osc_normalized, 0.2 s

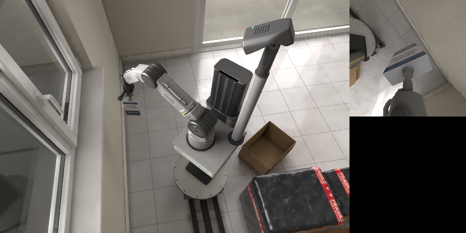R 86 -558 847, 11 -2 -99, 42 -91 6, 0. Base. Camera 597 312 2154, -39 -36 -85, -64 77 -3

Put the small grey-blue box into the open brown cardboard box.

[0.000, 0.000, 0.000, 0.000, 0.000, 0.000, 1.00, 0.000, 0.000, -0.064]
